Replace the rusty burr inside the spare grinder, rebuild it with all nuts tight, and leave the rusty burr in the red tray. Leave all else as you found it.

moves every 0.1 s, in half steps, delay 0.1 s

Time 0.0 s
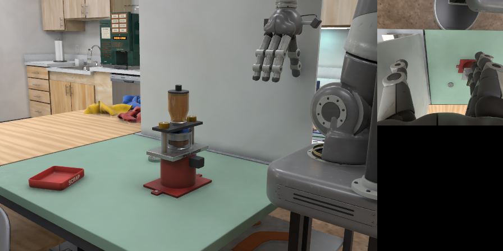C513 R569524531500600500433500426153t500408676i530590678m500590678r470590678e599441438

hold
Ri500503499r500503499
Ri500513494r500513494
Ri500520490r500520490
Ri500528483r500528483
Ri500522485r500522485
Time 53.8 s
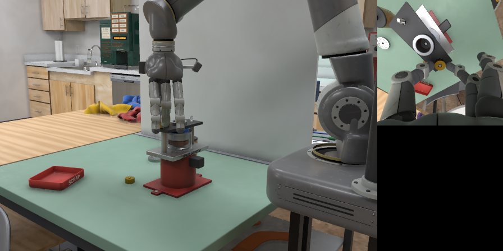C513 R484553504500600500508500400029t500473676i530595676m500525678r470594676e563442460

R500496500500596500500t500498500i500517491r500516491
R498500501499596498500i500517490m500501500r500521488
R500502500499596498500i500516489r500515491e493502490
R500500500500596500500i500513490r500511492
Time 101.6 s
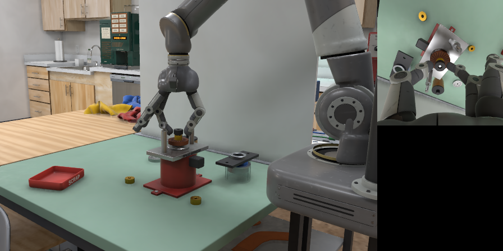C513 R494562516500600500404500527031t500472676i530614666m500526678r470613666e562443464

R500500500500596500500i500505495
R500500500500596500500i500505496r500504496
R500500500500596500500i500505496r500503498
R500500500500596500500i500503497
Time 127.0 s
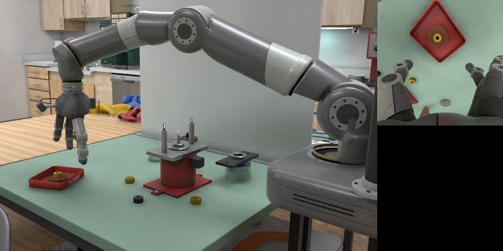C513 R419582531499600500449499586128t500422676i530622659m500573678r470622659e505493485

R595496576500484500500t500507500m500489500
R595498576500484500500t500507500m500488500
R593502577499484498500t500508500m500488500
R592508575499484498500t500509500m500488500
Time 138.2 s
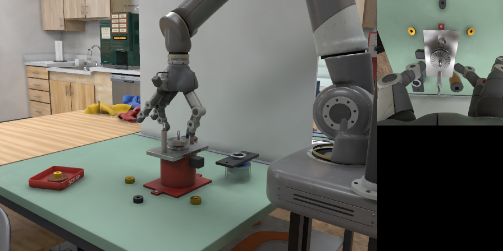C513 R494562515500600500423500564072t500452673i530624657m500547675r470624658e563443466

Rt500459501i500500499m500533502
Rt500471498m500527498
Rt500483497i500501499
hold
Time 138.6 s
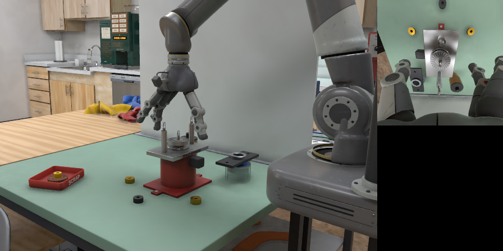C513 R494562516500600500423500564152t500411677i530624657m500586679r470624657e563443466

hold
R494470501501502502500t500503500m500496500
R480438501501508502500t500512500m500488500
R451426501500512500500m500488500
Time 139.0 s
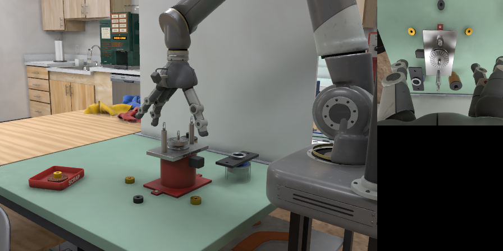C513 R493557516499600500424499565153t500410677i530625657m500588678r470624657e564443465

R413436503500514500500t500510499m500489499
R386464504499516498500t500508499m500489500
R376492505499516498500t500507500m500489500
R371514505500514500500t500506500m500488500
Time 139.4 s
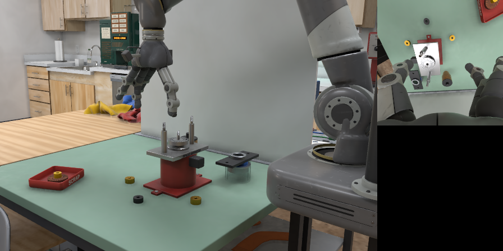C513 R473546516500600500432500574126t500423676i530625657m500572678r470624657e557445468

R374528506501514502500t500507500m500488500
R378540504501516502500t500507499m500488500
R379548503501516502500t500508499m500488500
R380556505501516502500t500508500m500488500
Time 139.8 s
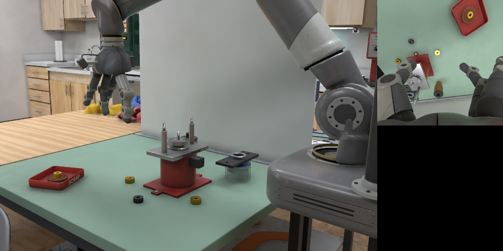C513 R446552518501600500442501581104t500431676i530625657m500558678r470624657e535457476

R386560507499516503500t500509500m500488500
R396564505500514504500t500509500m500488500
R405568505502514504500t500510500m500488500
R418568503501512502500t500510500m500488500
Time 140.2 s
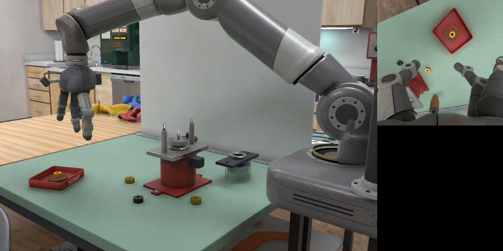C513 R422565519501600500451501587080t500440676i530625657m500543678r470624657e514477481

R431570503501510502500t500510500m500488500
R441568504502510504500t500511500m500489500
R456564503502510504500t500512500m500495500
R474560502499508503500t500512500m500496500
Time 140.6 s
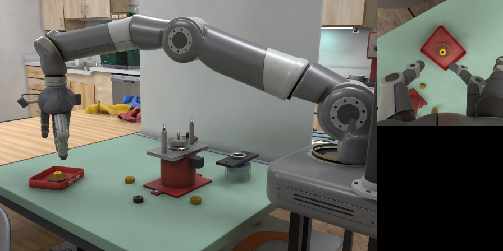C513 R408580519500600500459500591055t500451676i530625657m500530678r470624657e500501483

R488536502t500512500
R496510502501502502500t500512500
Rt500502499m500496499
R500500500t500510497i500496504m500483495r500496503
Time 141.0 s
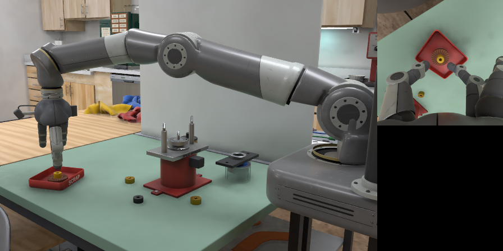C513 R405586519500600500462500593040t500464676i530625657m500527678r470624657e497510484

Rt500506500i500499500m500501500r500501500
Rt500504500i500500499m500504501
R500508500t500499501i500502498m500507502
R501526502t500501501m500504501
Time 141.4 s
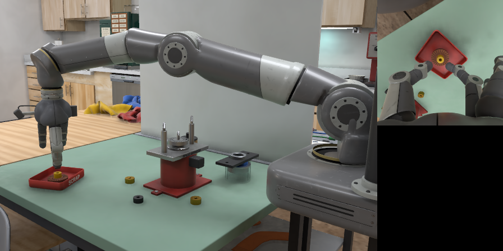C513 R405586519499600500462499592032t500470675i530623658m500525677r470624657e497510483

R501540502499500498500
R499540503t500502500
R498532501t500507500m500493500
R500514500t500502500m500499500
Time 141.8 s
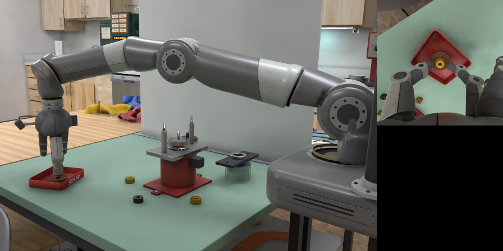C513 R405595520501600500462500592033t500470676i530625657m500527678r470624657e496513484

Rt500504499i500498502m500494498r500498502
Rt500505500i500500501m500495500r500501500
R500500500m500496500
Rt500504500m500497501
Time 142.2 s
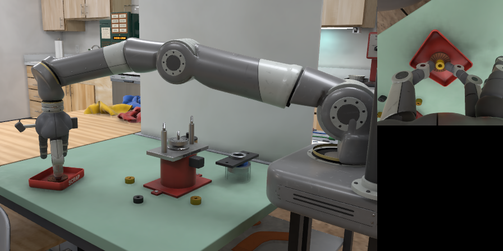C513 R405595520500600500462500592022t500476676i530625657m500520677r470625657e496514484

Rt500501500m500500501
Rt500503499m500494498r500499501
Rt500506498i500496503m500489496r500496503
Rt500509497i500492506m500485494r500492507
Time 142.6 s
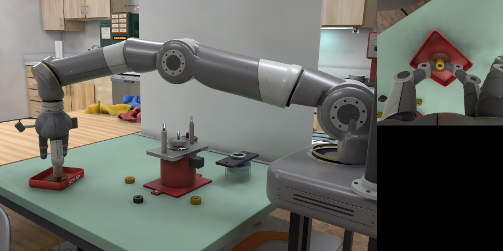C513 R405595520500600500462500592019t500477676i530623658m500519678r470623658e496514484

Ri500490508m500487495r500492507
Rt500510496i500493505m500487495r500492506
Rt500510497i500497502r500492506
Ri500499501r500493505
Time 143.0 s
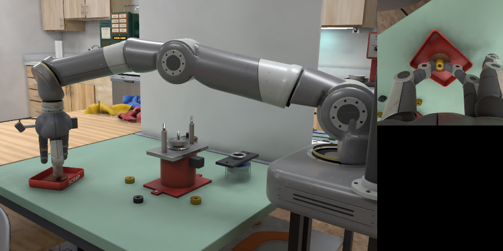C513 R405595520500600500462500592016t500478675i530608670m500517677r470614666e496514484

Rr500492505
R502486499i500502499r500496503
R504458500500496500500r500497502
R515432499500492500500r500497501
